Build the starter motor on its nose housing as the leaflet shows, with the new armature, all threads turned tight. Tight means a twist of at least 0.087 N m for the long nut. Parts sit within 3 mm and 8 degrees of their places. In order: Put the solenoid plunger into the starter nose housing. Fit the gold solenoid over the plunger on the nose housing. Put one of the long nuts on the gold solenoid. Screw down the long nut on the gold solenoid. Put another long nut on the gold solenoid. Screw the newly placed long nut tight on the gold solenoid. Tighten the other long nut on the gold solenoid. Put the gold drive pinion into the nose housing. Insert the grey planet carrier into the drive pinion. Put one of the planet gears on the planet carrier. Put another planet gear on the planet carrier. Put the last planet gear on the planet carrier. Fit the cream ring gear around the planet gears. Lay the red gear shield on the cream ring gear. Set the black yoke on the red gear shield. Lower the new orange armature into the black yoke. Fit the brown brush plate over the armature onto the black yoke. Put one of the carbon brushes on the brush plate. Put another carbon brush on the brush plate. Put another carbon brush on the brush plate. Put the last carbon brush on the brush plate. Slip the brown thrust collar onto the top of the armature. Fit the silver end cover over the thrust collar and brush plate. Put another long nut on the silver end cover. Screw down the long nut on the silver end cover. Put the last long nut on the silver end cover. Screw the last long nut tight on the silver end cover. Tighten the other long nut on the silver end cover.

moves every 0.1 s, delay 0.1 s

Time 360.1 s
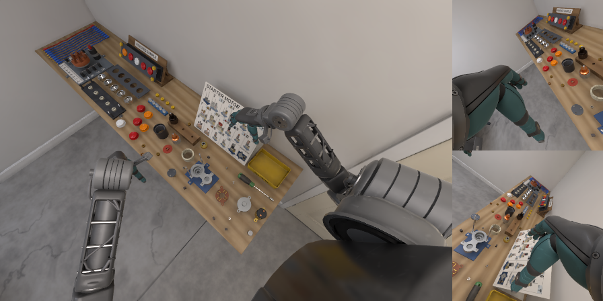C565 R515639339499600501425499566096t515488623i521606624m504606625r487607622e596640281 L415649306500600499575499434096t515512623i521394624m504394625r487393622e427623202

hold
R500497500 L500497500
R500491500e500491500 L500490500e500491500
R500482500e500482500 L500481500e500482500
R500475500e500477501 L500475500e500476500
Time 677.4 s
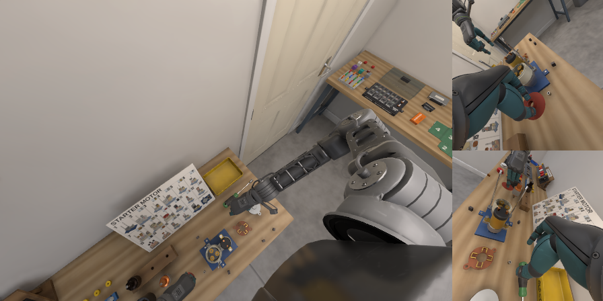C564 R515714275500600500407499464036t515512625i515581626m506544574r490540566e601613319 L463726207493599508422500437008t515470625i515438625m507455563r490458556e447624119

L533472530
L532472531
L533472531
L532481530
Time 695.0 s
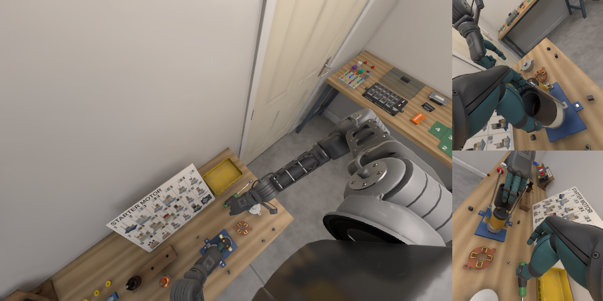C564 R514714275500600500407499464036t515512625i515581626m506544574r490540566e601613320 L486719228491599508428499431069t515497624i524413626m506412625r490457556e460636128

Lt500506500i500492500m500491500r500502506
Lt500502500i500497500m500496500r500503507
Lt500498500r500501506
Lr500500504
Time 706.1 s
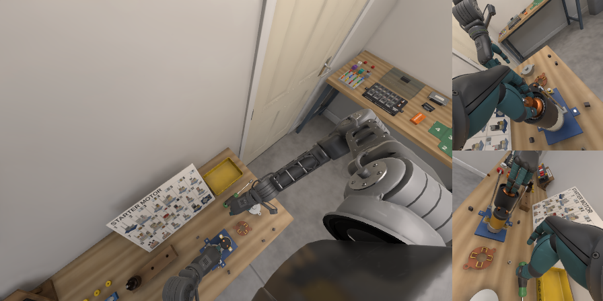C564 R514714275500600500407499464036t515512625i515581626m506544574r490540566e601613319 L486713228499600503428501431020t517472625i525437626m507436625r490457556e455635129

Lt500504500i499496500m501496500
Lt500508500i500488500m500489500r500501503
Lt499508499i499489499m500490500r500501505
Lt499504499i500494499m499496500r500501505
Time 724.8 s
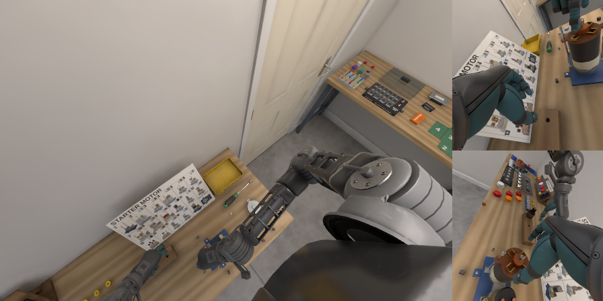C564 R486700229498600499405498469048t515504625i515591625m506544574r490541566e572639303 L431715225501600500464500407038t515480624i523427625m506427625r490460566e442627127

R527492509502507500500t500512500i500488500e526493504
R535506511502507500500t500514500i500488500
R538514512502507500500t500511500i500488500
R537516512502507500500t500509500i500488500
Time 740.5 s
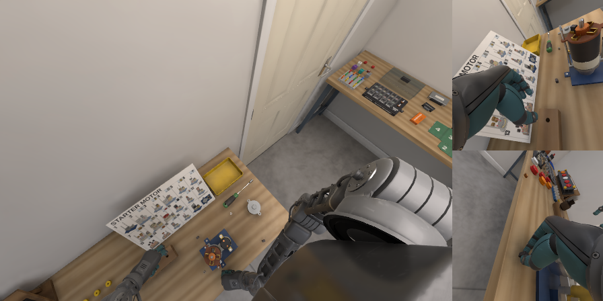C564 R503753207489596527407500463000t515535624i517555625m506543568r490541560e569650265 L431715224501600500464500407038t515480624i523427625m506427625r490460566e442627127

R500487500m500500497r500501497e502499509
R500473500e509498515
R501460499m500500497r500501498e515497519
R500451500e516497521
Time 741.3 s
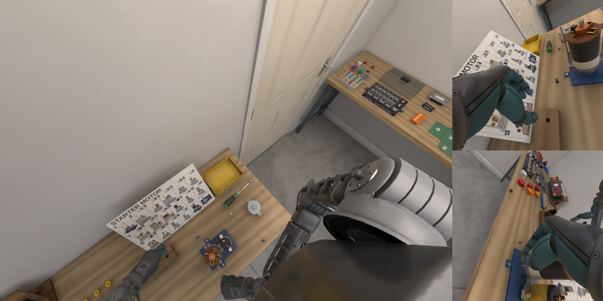C564 R503720207489596526407500463000t515535624i517555625m507544563r490543556e577647278 L431715224501600500464500407038t515480624i523427625m506427625r490460566e442627127

R499449500500497500500
R500453500500494500500
R498463503501488500500
R495473505500483500500
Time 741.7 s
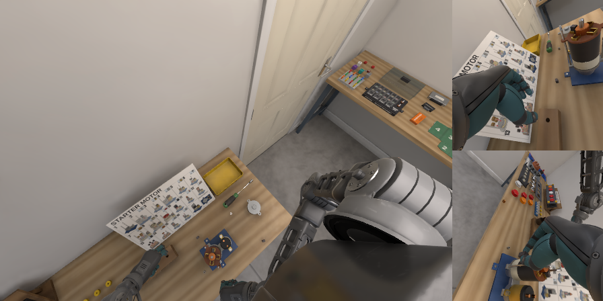C564 R503701207487596525411499455000t515535624i517555625m507545563r490543556e579646284 L431716224501600500464500407038t515480624i523427625m506427625r490460566e442627127

R490482510500481500500
R487487513500481500500e480491533
R485494516500481500500e476489535
R483499518500481500500e475486534
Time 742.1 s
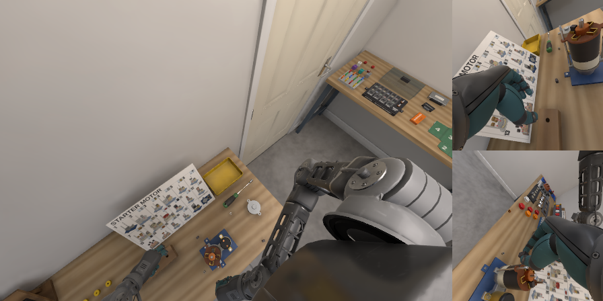C564 R498695212480596521427499432000t515535624i517555625m507545563r490543556e571642297 L431715225501600500464500407038t515480624i523427625m506427625r490460566e442627127

R483503518499481500500e475483532
R482504518499481500500t502510497e473481531
R482506518500481500500e470479530
R482506517500481500500
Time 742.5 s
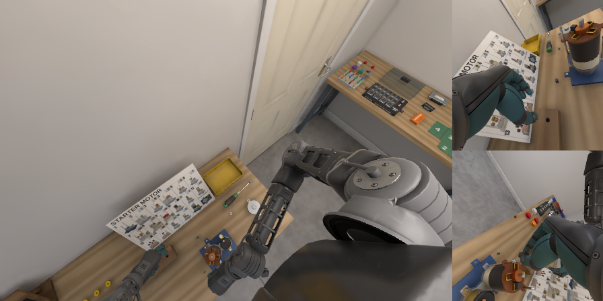C564 R490696219474596514448499414000t516535624i517555625m507545563r490543556e560635310 L431715225501600500464500407038t515480624i523427625m506427625r490460566e442627127

R482506517499481500500
R483507517499481500500
R484509517500481500500
R486512514500482499500
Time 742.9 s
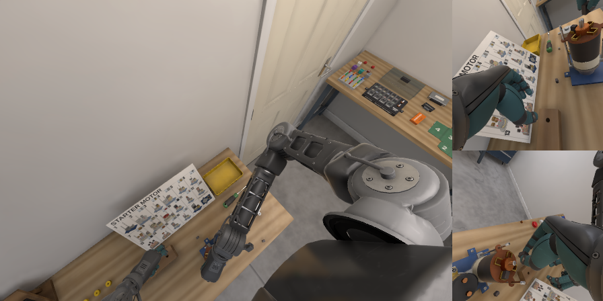C564 R483699226471595506474498403000t516535624i517555625m507545563r490543556e545623319 L431716225501600500464500407038t515480624i523427625m506427625r490460566e442627127

R490516510500487499500
R496518505499493500500
R500513501499497500500
hold
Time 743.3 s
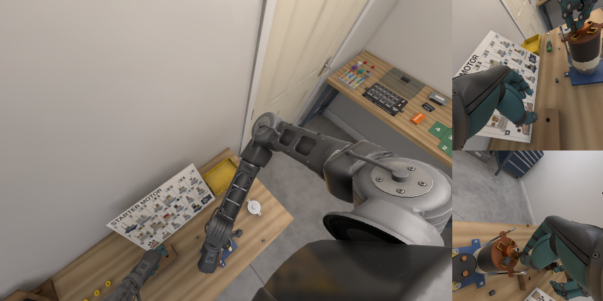C564 R481706228470595502487498401000t516535624i517555625m507545563r490543556e535618321 L431716224501600500464500407038t515480624i523427625m506427625r490460566e442627127

R500500500
hold
hold
hold
hold
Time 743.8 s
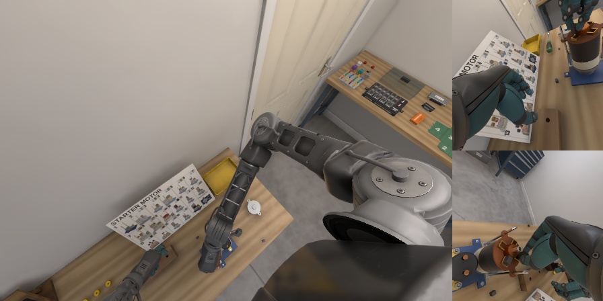C564 R480706228470596502487498401000t516535624i517555625m507545563r490543556e535617321 L431715224501600500464500407038t515480624i523427625m506427625r490460566e442627127

R500502500499500499500
R499503500499501499500
R499505500
R500505500
R500505500
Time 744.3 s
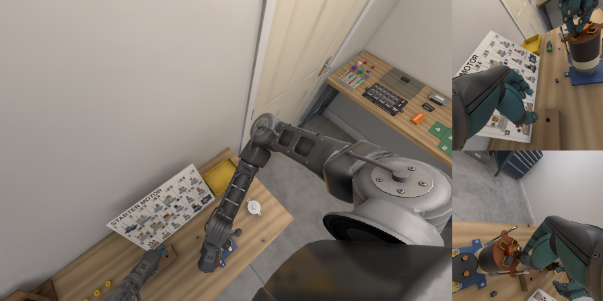C564 R480707228471596501486497401000t516535624i517555625m507545563r490543556e535618320 L431716224501600500464500407038t515480624i523427625m506427625r490460566e442627127

R500504500
R500503500
R500504500
R500505500t503509497
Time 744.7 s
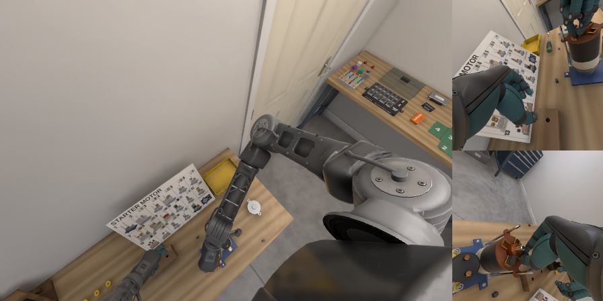C564 R480709228471596501486497401000t516535624i517555625m507545563r490543556e534619319 L431715225501600500464500407038t515480624i523427625m506427625r490460566e442627127

R500504500
R500502500
hold
hold
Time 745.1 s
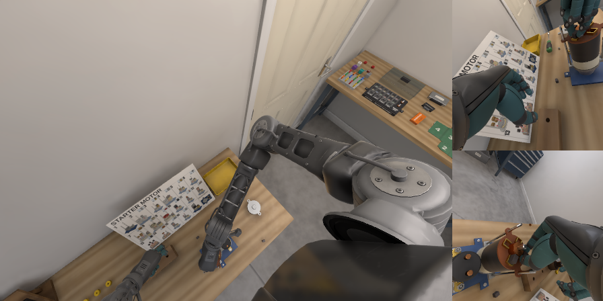C564 R480710228471596501486497401000t517535624i517555625m507545563r490543556e534619319 L431715225501600500464500407038t515480624i523427625m506427625r490460566e442627127

Rt500505499i500495498
Rt500501500i500501500
Rt500498500i500502500
Rt500497500i500503500
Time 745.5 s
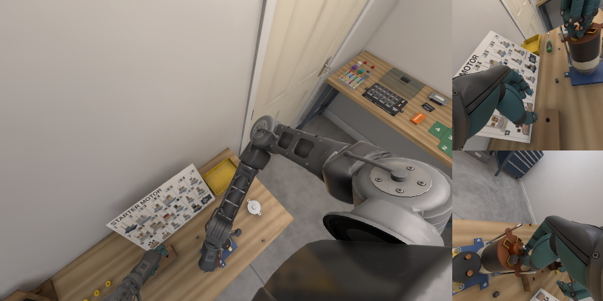C564 R480710228471596501486497401001t516534624i517557625m507545563r490543556e534619319 L431716224501600500464500407038t515480624i523427625m506427625r490460566e442627127

hold
Rt501499500
Rt500502500i499503500m500500502r500499502
Rt499501500m500500504r500499505
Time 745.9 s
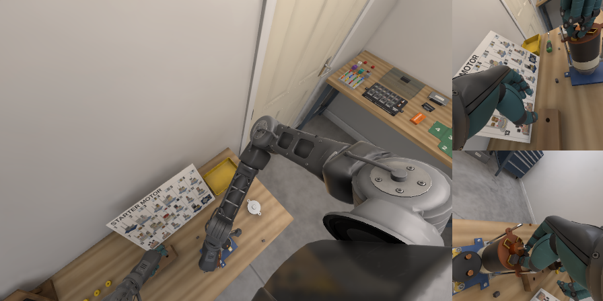C564 R480710228471596501486497401005t517532624i516559625m507545563r490543556e534619319 L431715225501600500464500407038t515480624i523427625m506427625r490460566e442627127

Rm500499504r500499505
Rt499499500m500500502r500499505
Rm500500502r500498504
Rm500500502r500499503
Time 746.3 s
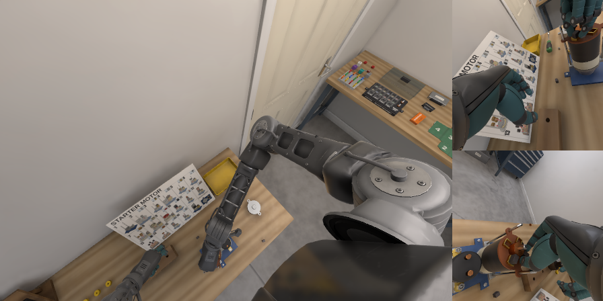C564 R480710228471596501486497401006t516532624i516562625m507544567r490541563e534619319 L431715224501600500464500407038t515480624i523427625m506427625r490460566e442627127

Rr500499502e491494501
Rm500500502r500500502e481487501
Rm500500502e476483500
Rm500500502e477483499
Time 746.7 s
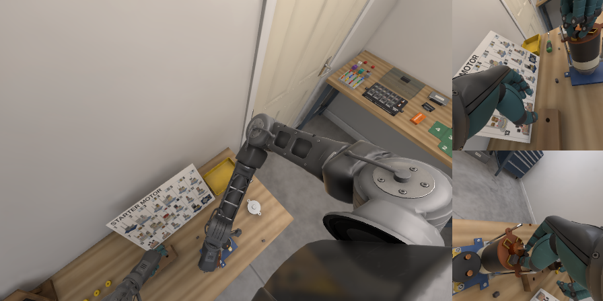C564 R480710228471596501486497401006t516532624i516562625m507544570r490540566e528615319 L431715225501600500464500407038t515480624i523427625m506427625r490460566e442627127

Rm500500502e478484498
R499500500m499500502e480485497
Rm499500502e481486496
Rm500500502e483487496
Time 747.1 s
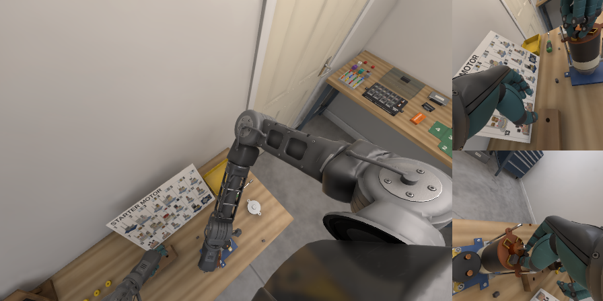C564 R480710228471596501486497401005t516532624i516562625m506544572r490540566e520608318 L431715224501600500464500407038t515480624i523427625m506427625r490460566e442627127

Rm500500502e484488495
Re484487495
Re485488494
R500500500e486489494
